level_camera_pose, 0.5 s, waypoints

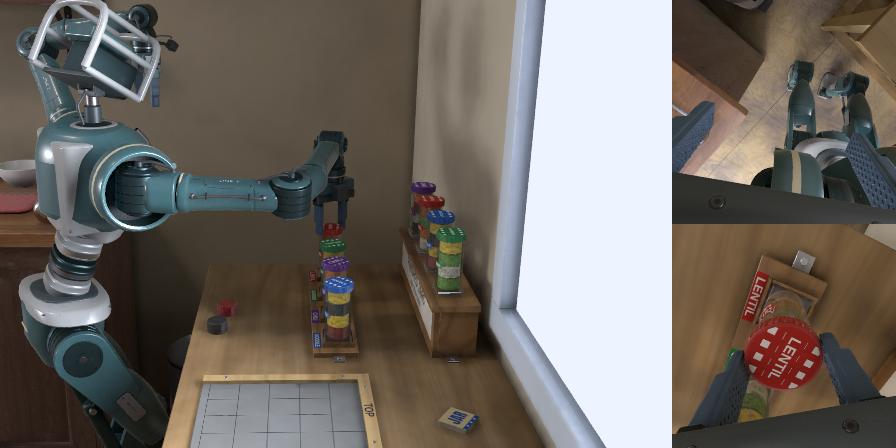R -1 618 1888, 0 100 0, 78 0 63, 59. L -487 347 2109, 0 100 0, 52 0 -85, 110. Base. Camera 761, 1 31 95, 100 -2 0
R500655722500600500578500563059 L378587777500600500552500415110 B500500500

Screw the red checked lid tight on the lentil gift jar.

R500655722500600500589500545049
